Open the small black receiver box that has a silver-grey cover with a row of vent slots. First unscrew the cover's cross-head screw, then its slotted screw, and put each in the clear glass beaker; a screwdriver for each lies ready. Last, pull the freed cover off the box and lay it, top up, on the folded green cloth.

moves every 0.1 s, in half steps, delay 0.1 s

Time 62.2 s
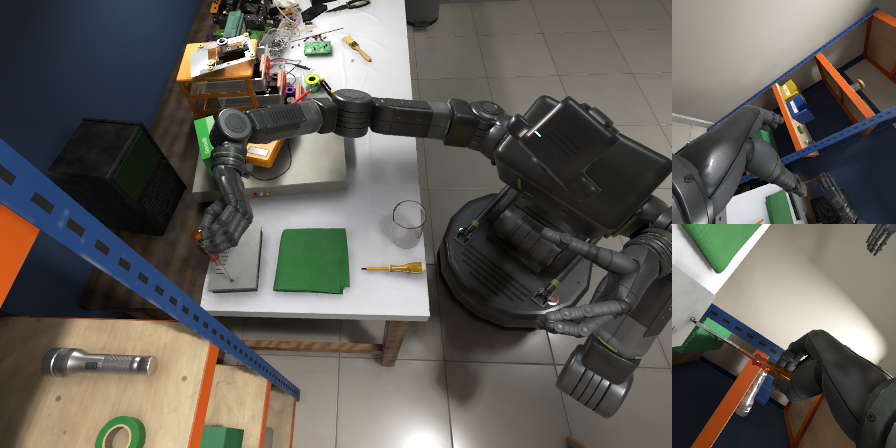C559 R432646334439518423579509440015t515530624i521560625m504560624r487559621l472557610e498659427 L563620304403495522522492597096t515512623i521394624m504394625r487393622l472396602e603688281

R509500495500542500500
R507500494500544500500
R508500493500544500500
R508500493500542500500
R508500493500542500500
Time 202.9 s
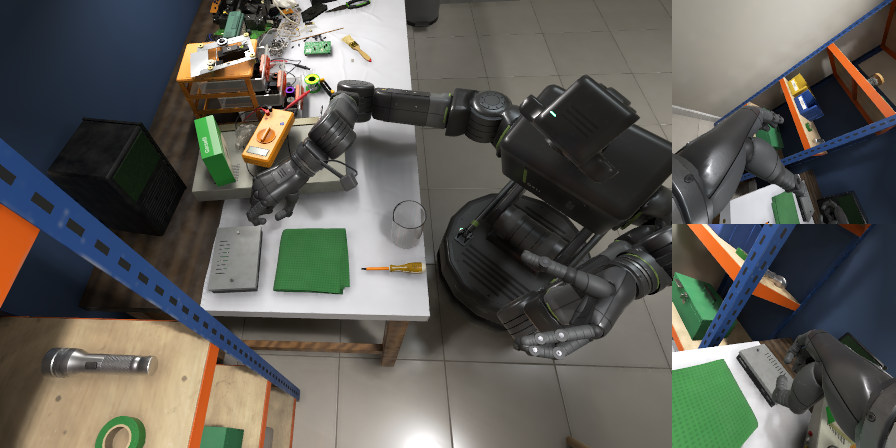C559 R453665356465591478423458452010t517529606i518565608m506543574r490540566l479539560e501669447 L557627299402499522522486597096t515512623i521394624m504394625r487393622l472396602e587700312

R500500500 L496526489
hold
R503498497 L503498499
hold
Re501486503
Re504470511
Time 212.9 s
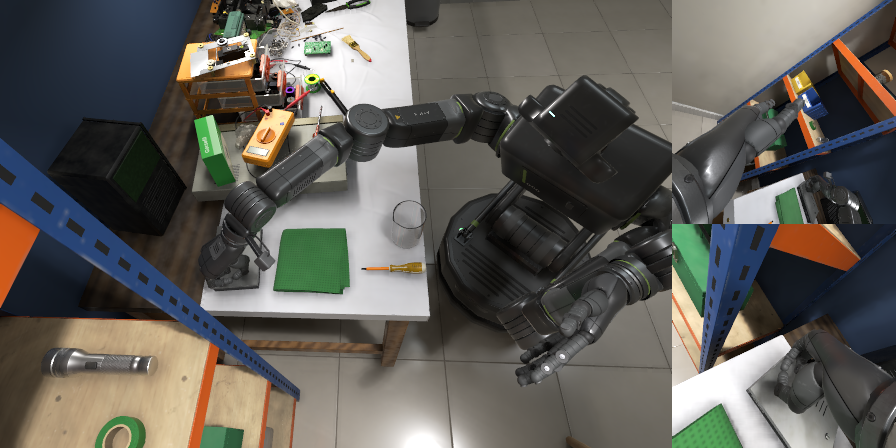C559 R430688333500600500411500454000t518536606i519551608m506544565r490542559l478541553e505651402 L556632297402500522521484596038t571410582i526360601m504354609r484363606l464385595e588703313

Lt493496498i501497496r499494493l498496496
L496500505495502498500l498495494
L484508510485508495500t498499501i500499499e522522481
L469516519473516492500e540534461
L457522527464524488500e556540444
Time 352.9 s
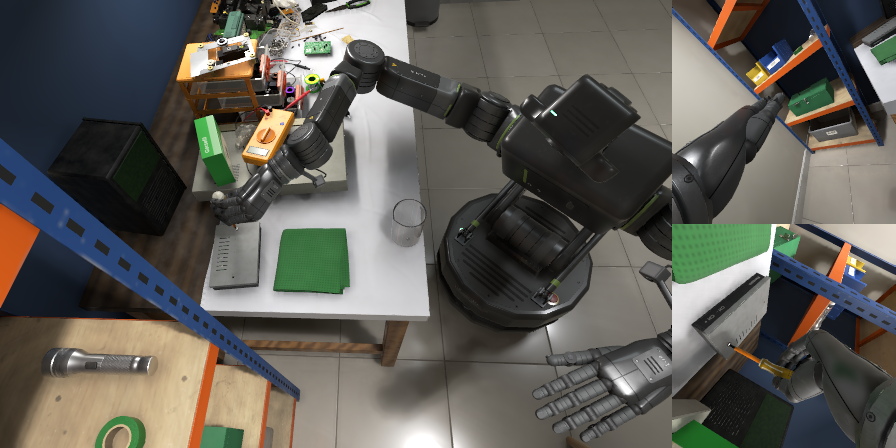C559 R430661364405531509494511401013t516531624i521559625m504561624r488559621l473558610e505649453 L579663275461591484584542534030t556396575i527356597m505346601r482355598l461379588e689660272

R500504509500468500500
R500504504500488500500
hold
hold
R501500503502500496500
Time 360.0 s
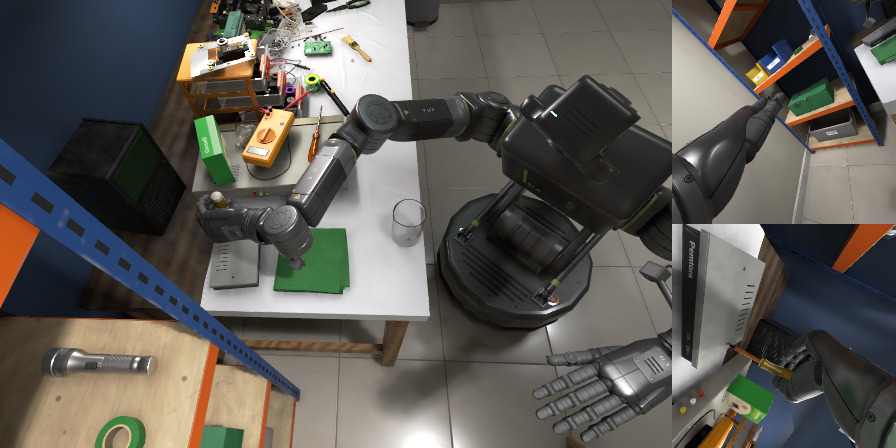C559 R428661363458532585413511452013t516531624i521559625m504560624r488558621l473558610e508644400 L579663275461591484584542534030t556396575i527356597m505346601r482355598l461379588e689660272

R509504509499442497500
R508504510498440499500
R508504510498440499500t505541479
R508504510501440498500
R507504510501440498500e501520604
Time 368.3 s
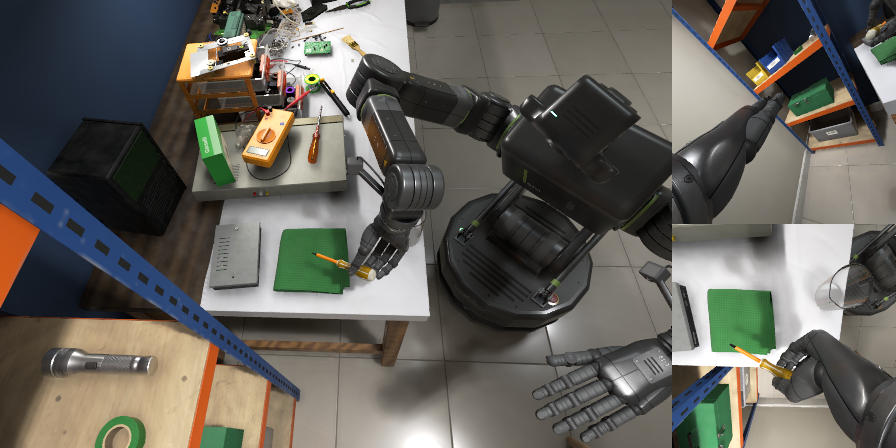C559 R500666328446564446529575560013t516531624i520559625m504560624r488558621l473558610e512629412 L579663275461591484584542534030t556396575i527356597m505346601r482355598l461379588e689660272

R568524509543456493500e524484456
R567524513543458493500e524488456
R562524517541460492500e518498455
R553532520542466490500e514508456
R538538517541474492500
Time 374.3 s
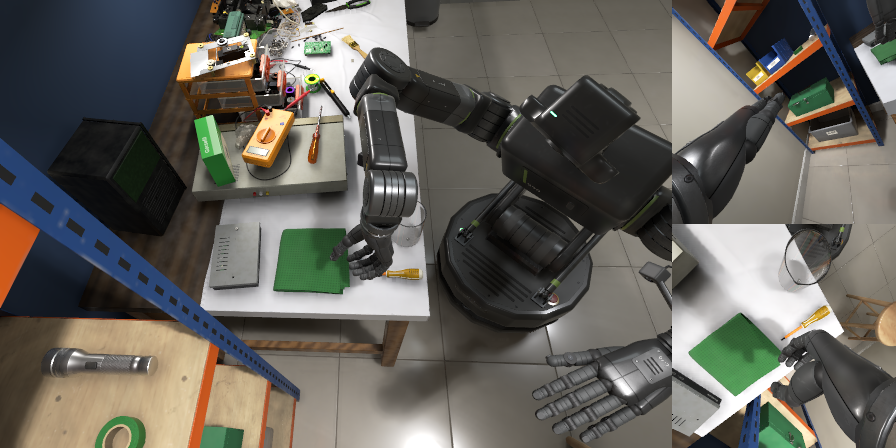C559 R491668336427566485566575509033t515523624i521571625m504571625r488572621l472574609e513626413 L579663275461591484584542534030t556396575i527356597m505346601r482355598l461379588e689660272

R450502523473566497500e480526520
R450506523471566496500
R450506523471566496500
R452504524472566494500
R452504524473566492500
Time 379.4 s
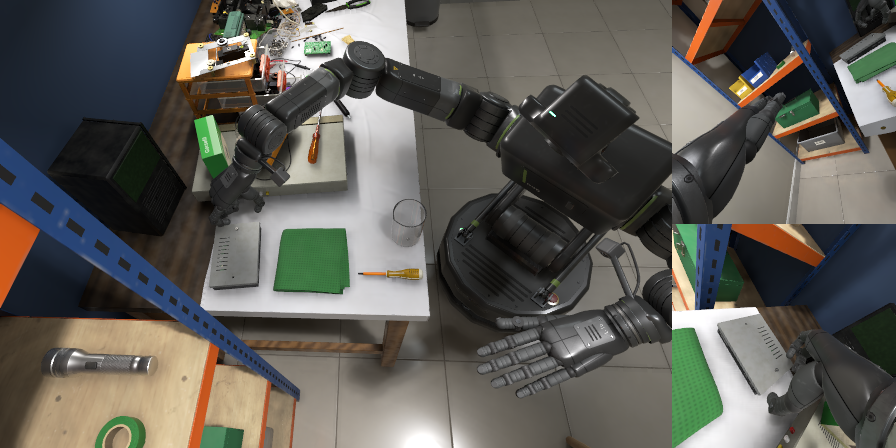C559 R434676365496600497416495446036t515508619i516576609m506543574r490540566l479539560e505642442 L561662290461592490588540524030t556396575i527356597m505346601r482355598l461379588e668654267

R493502501t501512494i501495500 L410492571500518500500e391478503
R493504501t501511498i501495500 L410494571500518500500e391478512
R494502499t501511499i500496500 L410492571500518500500
R496500500t500501499i501494498m500500499r500500499l500500499 L411492574500518500500
R494504499t499494500i500498500m500501500r500501500l501500500 L412494572500518500500
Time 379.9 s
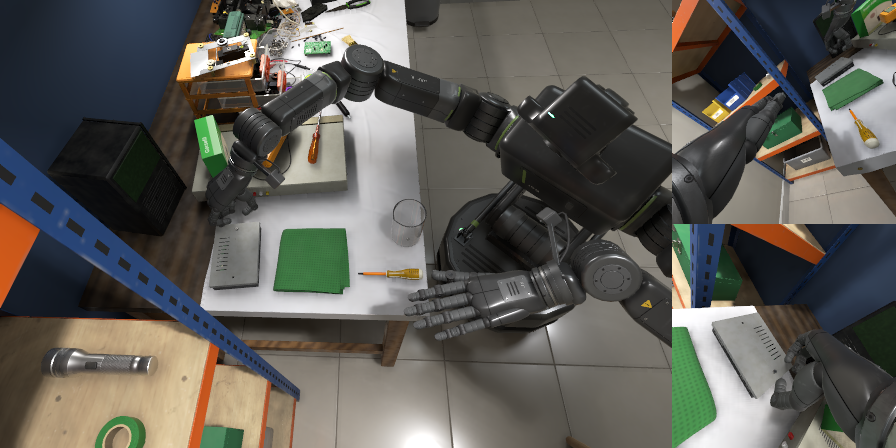C559 R431677366496600497416495446014t517526607i518566608m506543574r490540566l479539560e504643440 L538660308461592495592539510030t556396575i527356597m505346601r482355598l461379588e642647268

R492504499t500499500m500500501 L409494570500516500500e398494535
R494502499t501503500m500500501 L410498567500516500500e405494540
R495500502t501504500 L412508563500516500500e410500543
R495500502t500504500 L413520555502514501500e417512542
R496502500t501509497i502491496m500500498r500500498l500500498 L415536547502512501500
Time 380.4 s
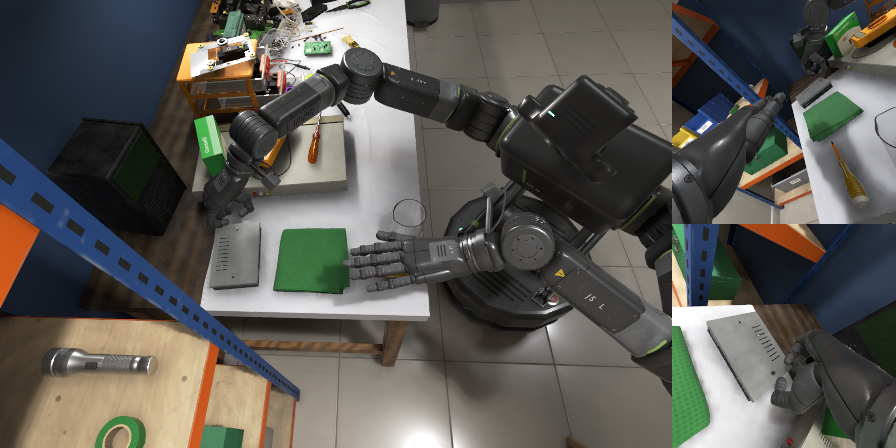C559 R429679366497600497416495446012t517527606i518564608m506543574r490541566l479539560e504644439 L516661325462593501593538496030t556396575i527356597m505346601r482355598l461379588e618645277

R498504499t500501500i500501500m500501500r500499500l499500500 L417550537499510502500
R498504499t500499501i499502501m500500501 L419564529499510502500
R500504500m500500501l500500501 L419572524500508500500
R500504500t500499500 L418576522502508501500e437548546
R502504501 L419572523501508503500
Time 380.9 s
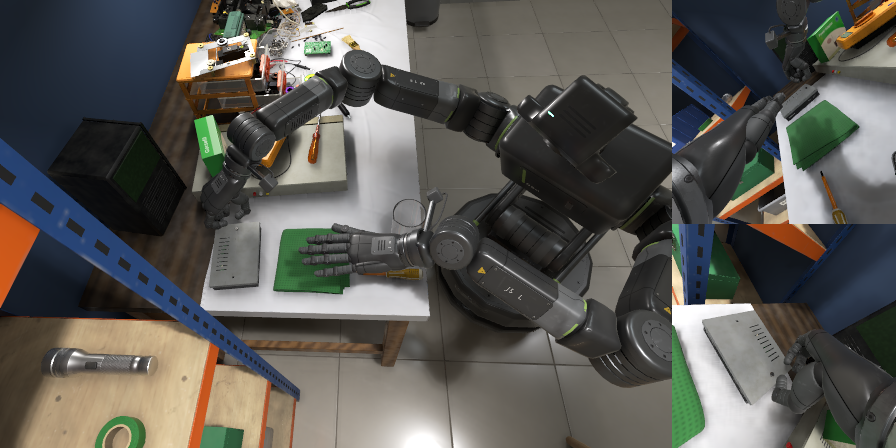C559 R428680365496600497416495446009t518529607i518564608m506543574r490540566l478539560e503644438 L494674335464593505592537488030t556396575i527356597m505346601r482355598l461379588e600653288

R502504501 L422568522499508502500
R502506501 L425562521
R502506501 L428552518499504502500
R504506500 L432540515
R504506500 L435526512
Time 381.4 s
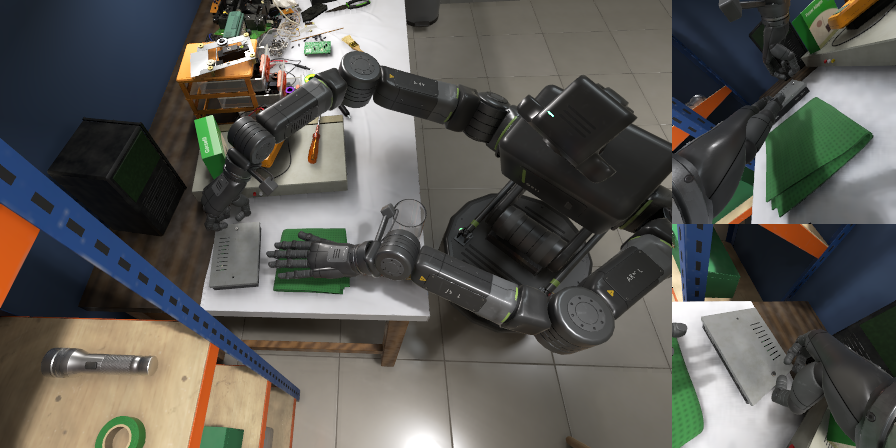C559 R427682366496600497416495446009t518529606i518564608m506543574r490540566l479539560e503645438 L474691341464593507591536482030t556396575i527356597m505346601r482355598l461379588e586663302

R504506500 L448520509
R504506502 L469520506
R504504500 L488518501
R503502499 L499512497
R503500499 L503508499
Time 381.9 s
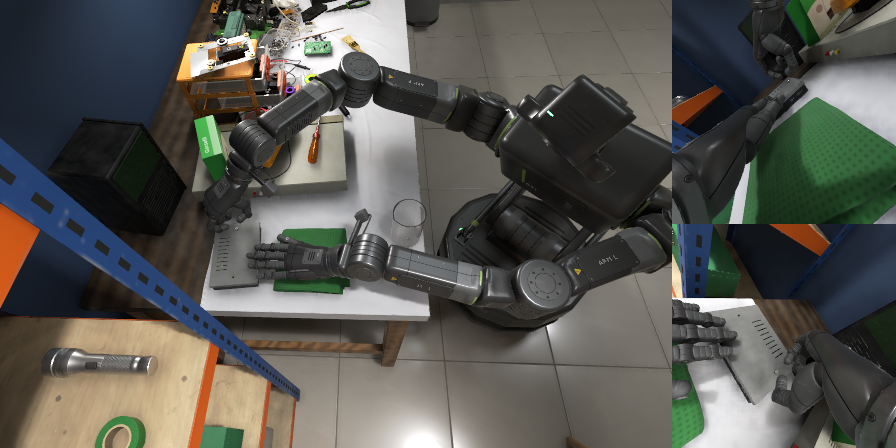C559 R427685366496600497416495446009t518529606i518564608m506543574r490540566l479539560e503646439 L463697343464593507591537482030t556396575i527356597m505346601r482355598l461379588e579668317

hold
hold
hold
L506496501
hold
R504498500 L504498500
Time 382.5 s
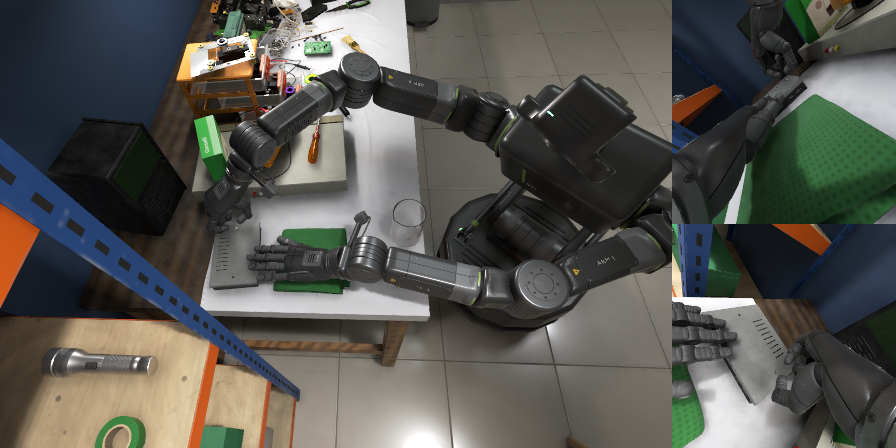C559 R427685366496600497416495446009t518529606i518564608m506543574r490540566l479539560e503646439 L462699343463593507591537482030t556396575i527356597m505346601r482355598l461379588e579669317

R505504498 L504502500
R505510498 L505504502
R505514498 L506504501
R503512499 L504504500
R503510499
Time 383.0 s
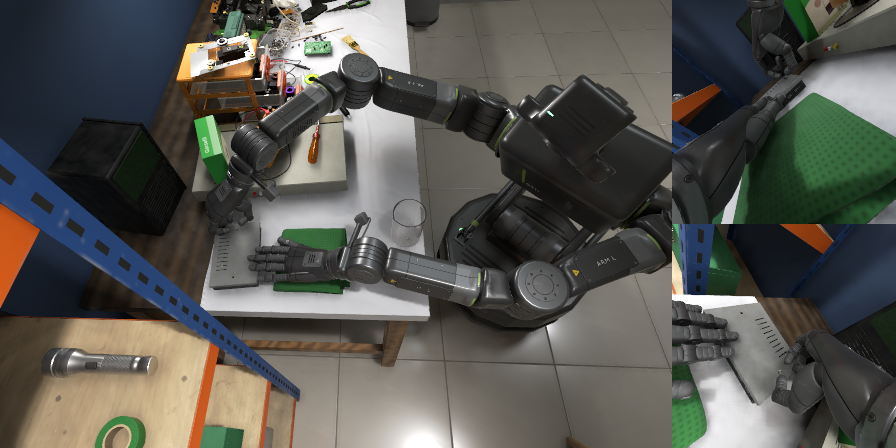C559 R428687365497600497416495446009t518529606i518564608m506543574r490540566l479539560e502647439 L463700343463593507591537482030t556396575i527356597m505346601r482355598l461379588e579670317

L504502500m499501501r500499499
Li500501501
R504500502 L504500500501500498500i500499499r500501500
Rt500500501 Lm499500500r500501500
Li500501500m499502501r500501500
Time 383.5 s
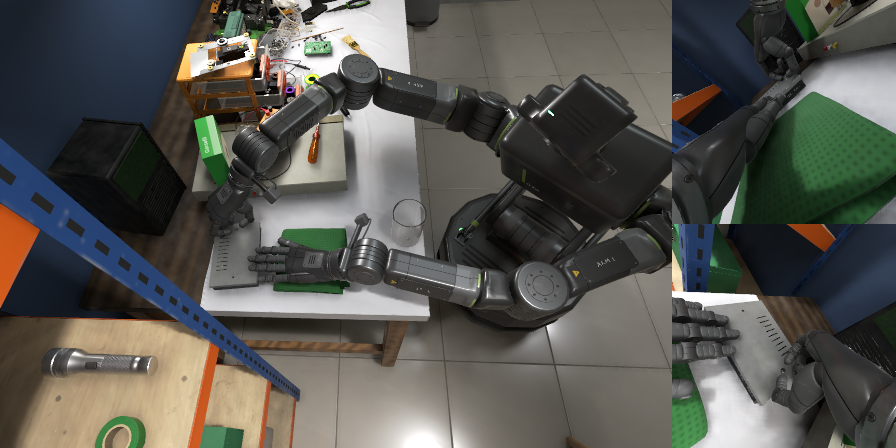C559 R428689365496600497416495446009t518529606i518564608m506543574r490540566l479539560e502648439 L462700343463593507591538482030t556396575i527356597m505346602r482355597l461379588e579670317

Ri500501500 Li500501501m499500499
R503498499 Lm500502500r500500501
R503496499t500499501 Lm500500499
Lm500501499r500501501
R504496500t500499501 Li500500499m499502500r500501501
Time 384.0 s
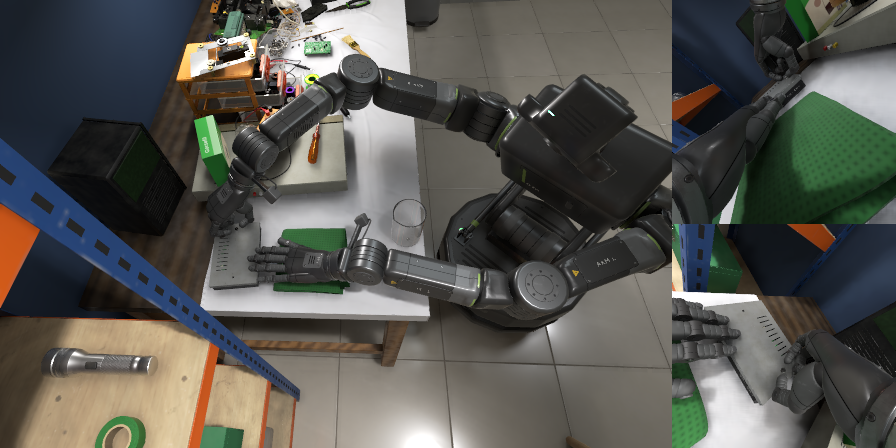C559 R428689365497600497416495446009t517530606i518565608m506543574r490540566l479539560e502648439 L462700343463593507591538482031t556396575i527356596m504345600r482354596l461379588e579670317

R504498500
R504500500i500499500 Li500501501m500503501
Lm500502502r500502502
Lm500502503
Lr500502502
Lm500502504
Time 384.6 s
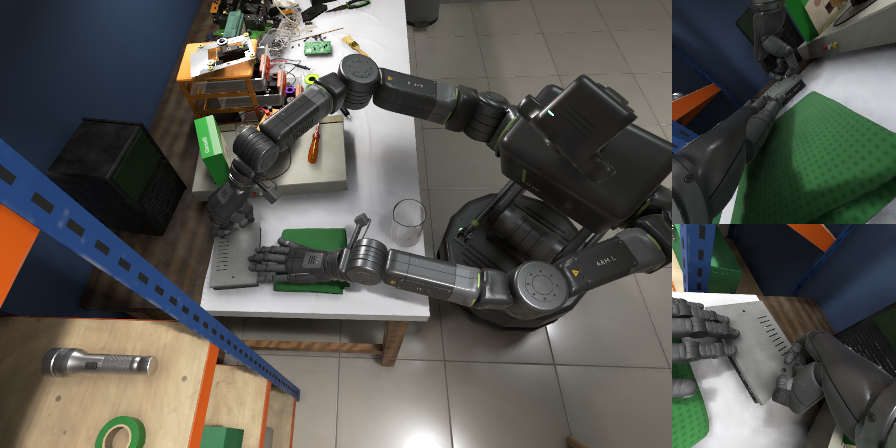C559 R428689365496600497416495446009t517530606i518564608m506543574r490540566l479539560e502648439 L462700343463593507591538482030t556396575i527356596m504347600r482355597l461379588e579670317

Rt501498501 Lr500502503
Rt501504500i501495500 Li500501501
Rt500504500 Lm500503504
R503500499t500504500i500495500
Ri500495500 Lm501503504r500501501
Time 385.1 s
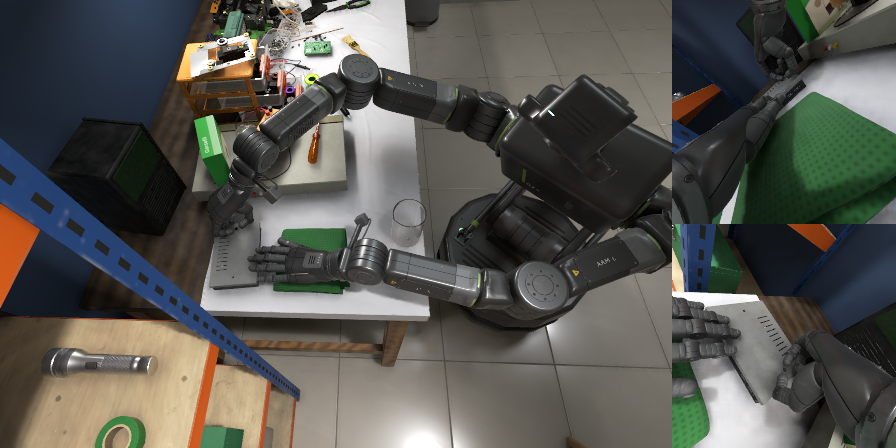C559 R428689365497600497416495446004t517533606i519560608m506543574r490540566l479539560e502648439 L462700343463593507591538482029t556396575i527357597m504347601r482355598l461379588e579670317

Rt500502500i500495500
Rt500502500i501495500 Lm501503504
Rt500503500i501495500 L505502502i500499500
Rt500499500i500499500 Lm500502503
Rt500501499i500497498m500500499r500501499l500500499
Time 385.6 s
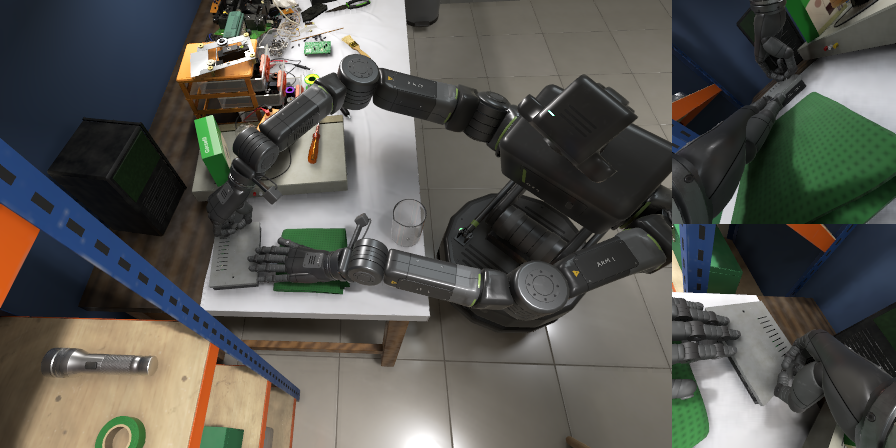C559 R428689365496600497416495446000t517535607i519555609m506543574r490540566l479539560e502648439 L462700343463592507591538482030t556396575i527356597m504346602r482355598l461379588e579670317

Rt501504497i501495496m500500497r500500497l500500497
Ri501495497l501500497 Lm500502503
Rt501505498i501495498m500500497r500500497 Li499503503m500502502
Rt501504499m500500497r500500497l501501498
Rm500500497r500500497l500500498 Li500502501m500502503
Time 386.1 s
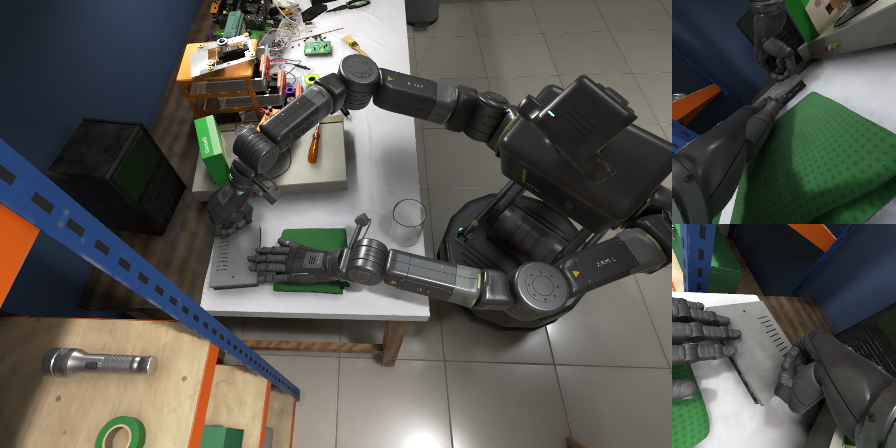C559 R428689365496600497416495446000t518536605i519554607m506543570r490540563l479539557e502648439 L462700343463592507591538482030t556396575i527357598m504346601r482355597l461379588e579670317

Rm500500497r500500497l500500498 Li500499498m500503503
Rt500502500i500497499m500500497r500500497l500500498
R504498502e501496492 Li500500499m500504504
R504496502m500501498r499501499l500501499 Li500499500
R502492501 Li500500501
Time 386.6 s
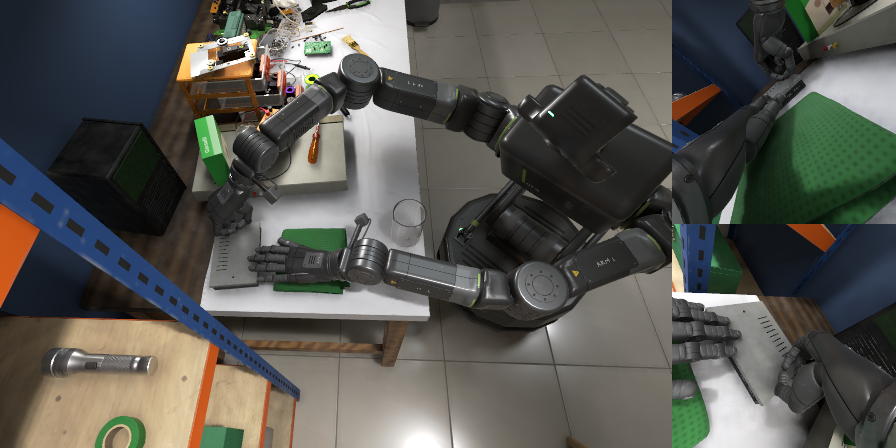C559 R428689365497600497416495446000t517536606i519554607m506543566r491540559l479540553e502647439 L462700343463593507591538482030t556396575i527357596m504346601r482355597l461379588e579670317

R502490501
R502488501 Ll500501500
R504486502m500500501r500501500 Li500500499
R504484502t501503499i501495498 Lr500502501
R504482500 Li500501500m501504505l499496495
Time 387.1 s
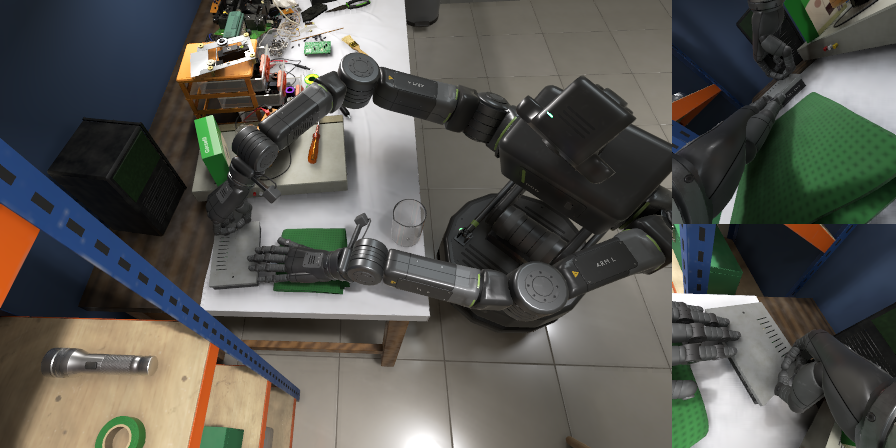C559 R428687365497600497416496446000t517537606i519554608m506544565r490541559l478541553e503647439 L462700343462592507591538482030t556396575i527356596m504346601r482355597l461381591e579670316

R503482499t501504498 Li500501501
R503484499 Li500500501m500504505r500501501
R503482499 Lm500504504r500500501
R502482501
R503486499
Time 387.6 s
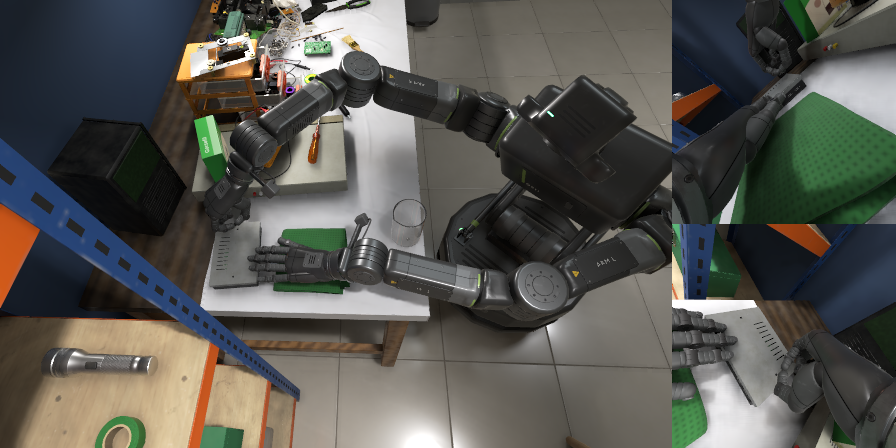C559 R428684365496600497416495446000t518536606i519553608m506544566r490541559l478541553e503645438 L462700343463592507591538482030t556396575i527356597m505346602r482355597l461379588e579670316

Lr500501502
Lm500505505
Lr500502502
Lr500503503
R511494501 L506496501m499505505
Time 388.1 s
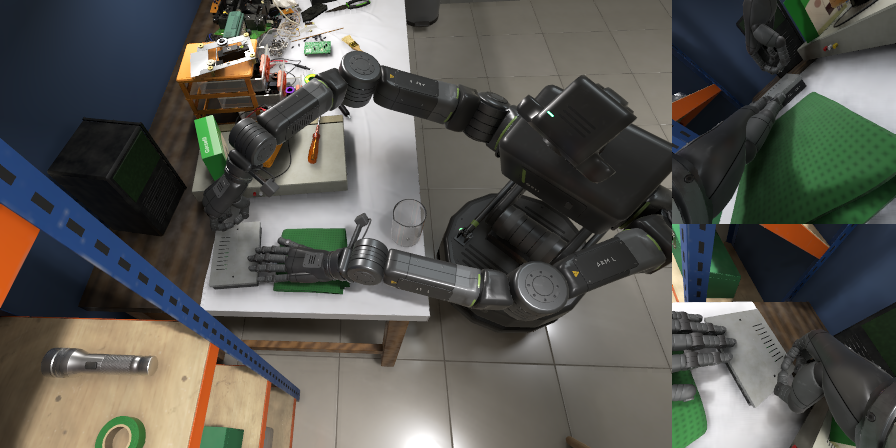C559 R428683365496600497416495446000t518536606i519553608m506544566r490541559l478541553e503645438 L462700343463592507591538482030t556396575i527356597m505347602r482355598l461379588e579670316

R524486500502496501500 L509488500r500501501
R544474500502492501500 L516480494m499505505
R562464500500488500500 L523472484501502498500m500503504e510484478
R573458498500486500500 L530470468500504500500r500499499e517482462
R576458497500486500500e506498529 L539474454500508500500m500497497e528482449
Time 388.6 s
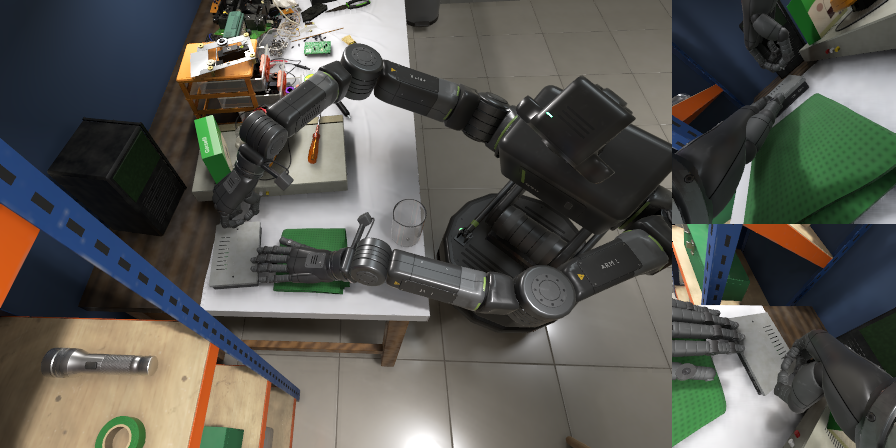C559 R437678365496600497419495441000t518536606i519553608m506544566r490541559l478541553e504643443 L465697341464593507591537481028t556396575i527356597m504351606r482356599l461379588e580668314

R577460495501486498500e504506526 L544480441500510500500m500496496r500499499e534492441
R579464496501486498500e501512522 L547484436500510500500e535502441
R578468498501484498500e500514520 L547484436500510500500e536506446
R578472498501482498500e499516517 L546484437501512498500e535506452
R580478499503480499500 L541486444503510499500e529506460
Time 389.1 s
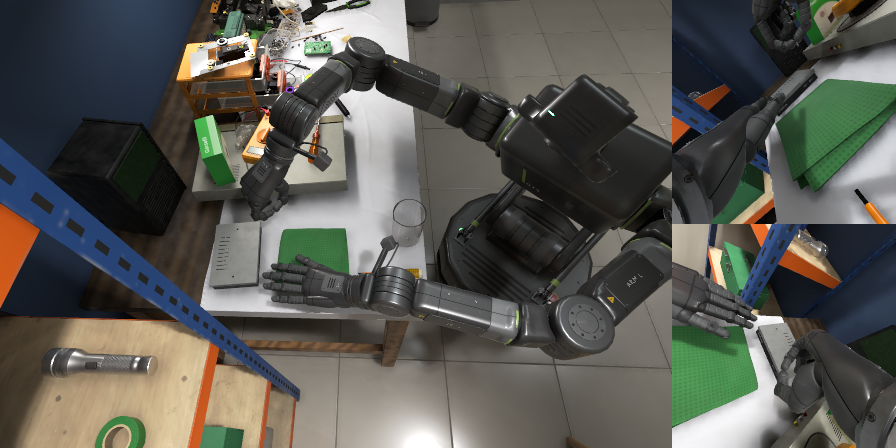C559 R455669364497600497427496432000t518536606i519553608m506544566r490541559l478541553e506644451 L475692326464593510589537474030t556396575i527356597m504347602r482355598l461379588e589665299

R582484498503480499500 L533488456500508500500
R585488497501480498500e499516513 L521490472500504500500
R587492498501478498500 L512494488
R584498499503478499500
R585496497503476499500
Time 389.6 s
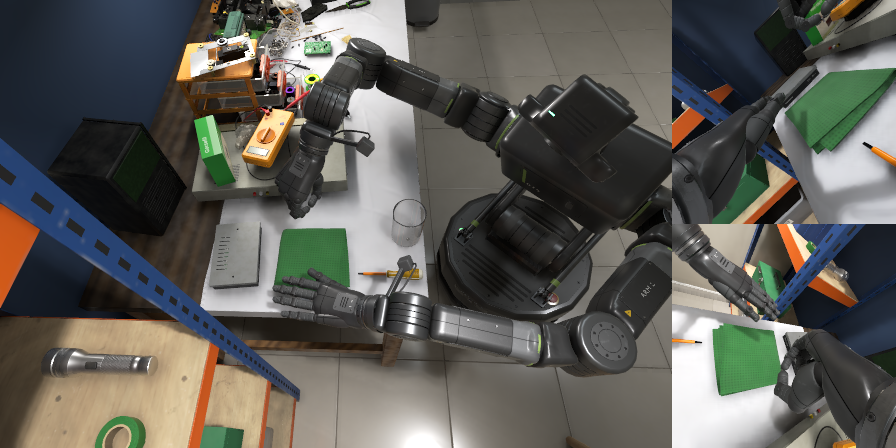C559 R475667363498600498440497420000t518536606i519553608m506544566r490541559l478541553e506647455 L480691318465593512588537470030t556396575i527356597m504347602r482355598l461379588e594666291

R586494495501476498500
R586494495501476498500
R588496496501478498500
R585496497501478498500
R582496498501478498500e496506494
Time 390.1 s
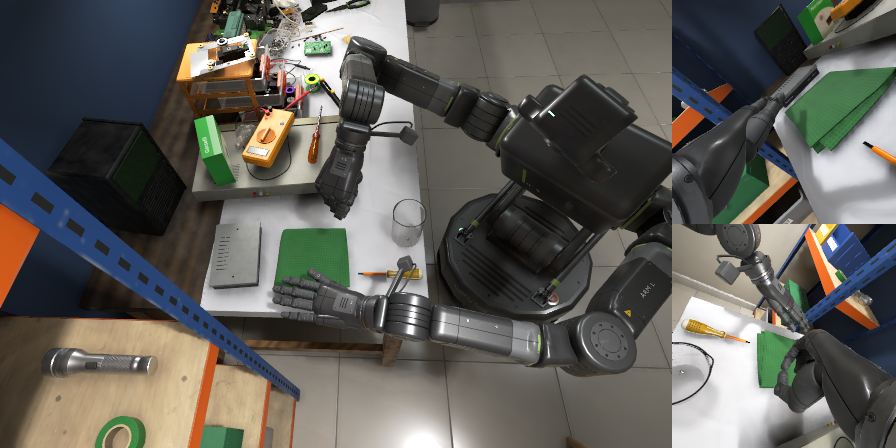C559 R496666362498600498457498410000t518536606i519553608m506544566r490541559l478541553e507648458 L480691318465593512588537470030t556396575i527356597m504347602r482355598l461379588e594666291

R578498498503480499500
R576504497503482499500
R574508496501484498500
R572512497501486498500
R567516498501488498500
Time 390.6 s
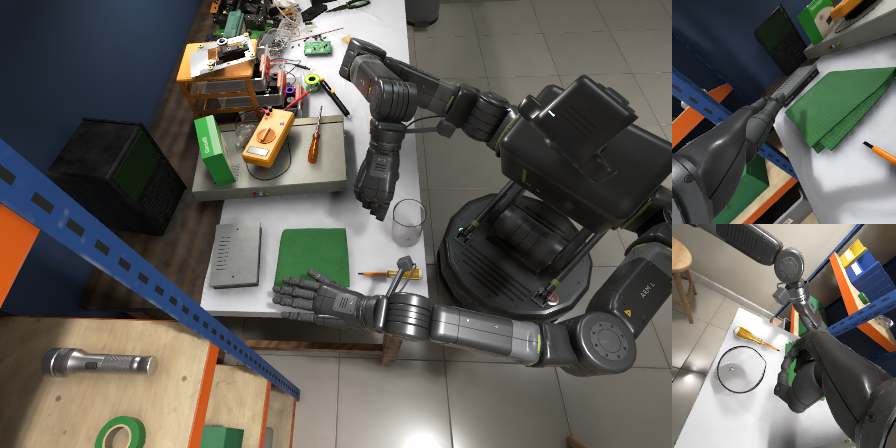C559 R514667361499600499472499404000t518536606i519553608m506544566r490541559l478541553e507648457 L480691318465593512588537470030t556396575i527356597m504347602r482355598l461379588e594666292

R561516497500490500500
R547512499500494500500
R531506499500496500500
hold
hold
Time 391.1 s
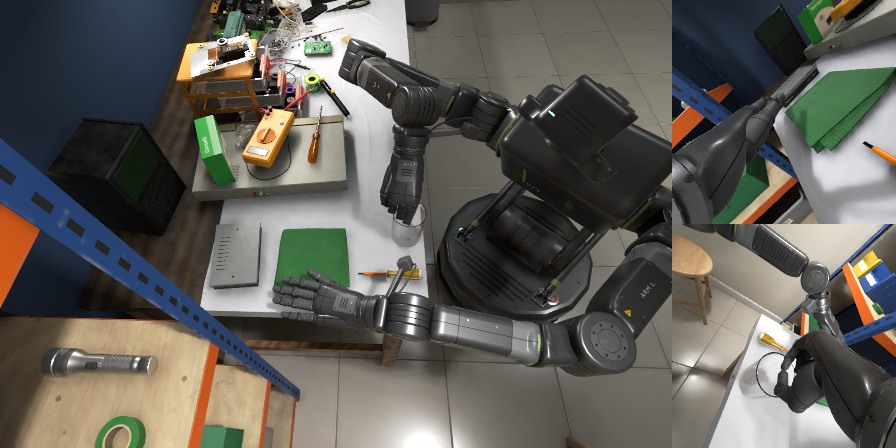C559 R526671361499600499478499403000t518536606i519553608m506544566r490541559l478541553e506648455 L480691318465593512588537470030t556396575i527356597m504347602r482355598l461379588e594666292

hold
R502498501
hold
L504496500
L507496499
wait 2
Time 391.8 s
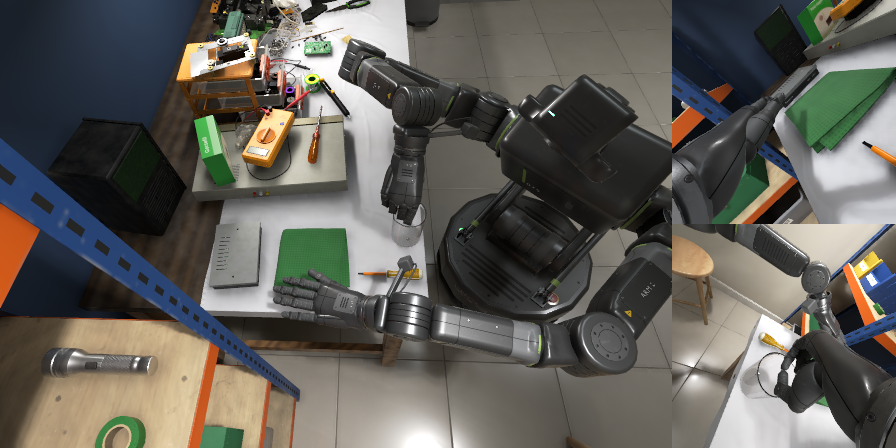C559 R526671361500600500478499402000t518536606i519553608m506544566r490541559l478541553e506648455 L481691318465593512588537470030t556396575i527356597m504347602r482355598l461379588e594666291

hold
Rt500503499i501497498
Rt500501499i500499499
Rt500499500i500501500
hold
Rt500498500i500502500
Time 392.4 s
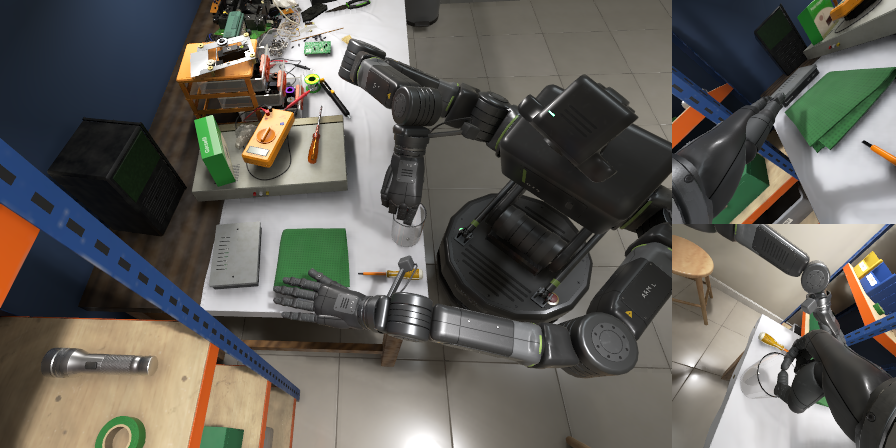C559 R526671361500600500478499402000t518536606i519553608m506544566r490541559l478541553e506648455 L481691318465593512588537470030t556396575i527356597m504347602r482355598l461379588e595666291

Rt500497500i499503500
Rt500494501i499507500m500500502r500500502l500500501
Rt500492500i499511500r500500503
Rt500495500m500500502r500500504l500500502
Rt499499500m500500505r500500503
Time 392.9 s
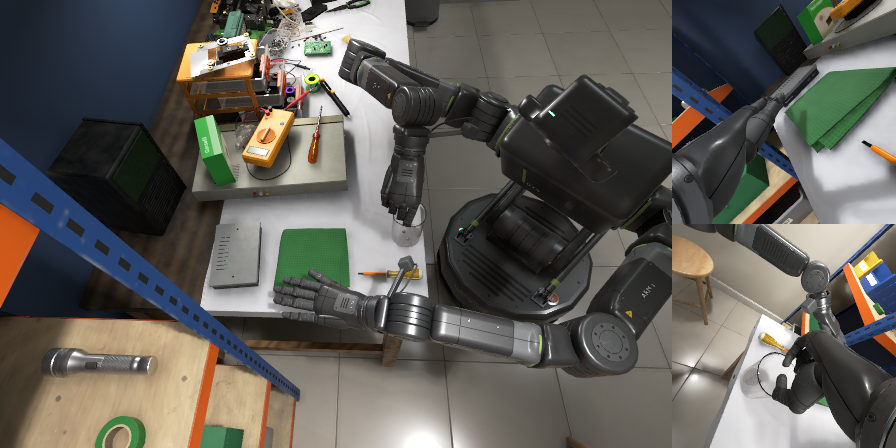C559 R526671361500600500478499403008t518530607i518561608m506544567r490541560l478541554e506648455 L481691318465593512588537470030t556396575i527356597m504347602r482355598l461379588e595666291

Rt500501500m500500505l501498503
Rm500499505r500500502l501498503
Rr500500502l501499503
Rr500500502l500500502
hold
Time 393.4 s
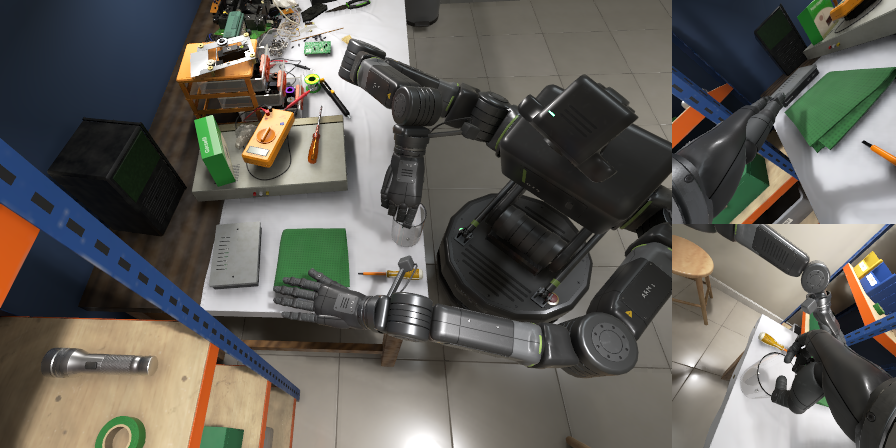C559 R526671361500600500478499402011t518529606i518566608m506543574r490541564l479539558e506648455 L481691318465593512588537470030t556396575i527356597m504347602r482355598l461379588e595666291

Rr500499501l500500501
hold
hold
R497484501500504500500t500499500
R488468503500508500500t499497500i499502499
R470454504500516500500
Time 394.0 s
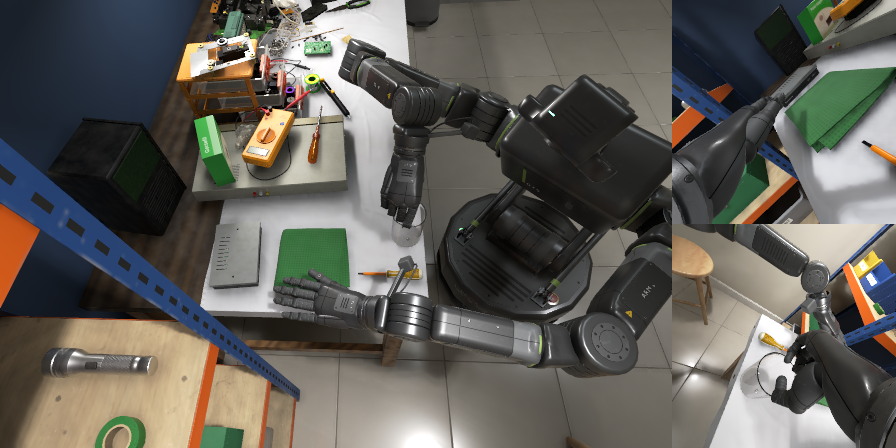C559 R525670361500600500477500403011t518528606i518566608m506543574r490540566l479539559e506648455 L481691318465593512588537470030t556396575i527356597m504347602r482355598l461379588e595666291

R451454506499524502500
R424466507499534502500t499493500i499507500
R400480507499540502500t500497500i500503500 L501498503
R385492507499544502500t499493500i499507500 L499500511501500498500
R380494507498546504500t500497500i500502500 L496502523501498494500
